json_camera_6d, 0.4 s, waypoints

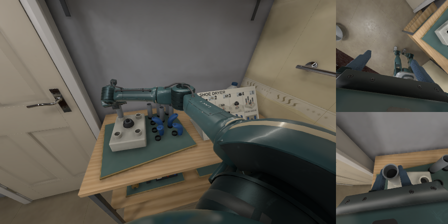R -300 -48 663, -28 11 95, 93 -22 30, 34. L -510 38 36, 0 81 58, 75 -38 53, 110. Base. Head -41 36. Camera 548, 0 -81 -58
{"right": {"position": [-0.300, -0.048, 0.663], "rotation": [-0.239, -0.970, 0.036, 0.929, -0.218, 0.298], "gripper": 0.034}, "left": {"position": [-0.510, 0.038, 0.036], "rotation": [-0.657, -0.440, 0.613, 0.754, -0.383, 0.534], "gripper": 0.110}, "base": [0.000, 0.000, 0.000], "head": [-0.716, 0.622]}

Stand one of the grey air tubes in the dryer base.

{"right": {"position": [-0.301, -0.037, 0.672], "rotation": [-0.246, -0.968, 0.055, 0.929, -0.220, 0.297], "gripper": 0.028}, "left": {"position": [-0.511, 0.038, 0.038], "rotation": [-0.656, -0.439, 0.614, 0.754, -0.382, 0.534], "gripper": 0.110}, "base": [0.000, 0.000, 0.000], "head": [-0.715, 0.622]}
